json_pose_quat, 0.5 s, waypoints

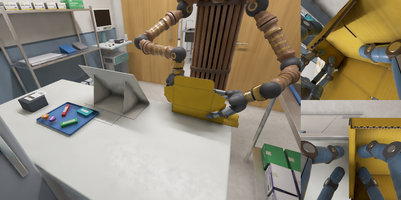R 647 -97 53, 0 0 -100, 71 71 0, 40, tips 0 -30 179, 30 0 179, 0 30 178, -30 0 178. L 649 116 45, 3 -82 -57, -1 57 -82, 109, tips 0 32 179, 80 5 181, 0 -97 179, -81 -2 179. Base. Camera 1441 143 549, -76 -40 -52, -45 89 -4
{"right": {"position": [0.647, -0.097, 0.053], "rotation": [0.001, -0.383, -0.924, -0.001], "gripper": 0.040, "thumb": [0.000, -0.030, 0.179], "index": [0.030, 0.000, 0.179], "middle": [0.000, 0.030, 0.178], "ring": [-0.030, 0.000, 0.178]}, "left": {"position": [0.649, 0.116, 0.045], "rotation": [0.009, -0.013, 0.886, -0.463], "gripper": 0.109, "thumb": [0.000, 0.032, 0.179], "index": [0.080, 0.005, 0.181], "middle": [0.000, -0.097, 0.179], "ring": [-0.081, -0.002, 0.179]}, "base": [0.000, 0.000, 0.000]}

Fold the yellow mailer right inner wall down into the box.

{"right": {"gripper": 0.015, "thumb": [0.000, -0.016, 0.179], "index": [0.023, 0.000, 0.179], "middle": [0.000, 0.022, 0.179], "ring": [-0.019, 0.000, 0.179]}, "left": {"position": [0.649, 0.114, 0.038], "rotation": [0.006, -0.014, 0.875, -0.484], "gripper": 0.117, "thumb": [0.000, 0.039, 0.180], "index": [0.075, 0.004, 0.182], "ring": [-0.075, -0.002, 0.180]}}
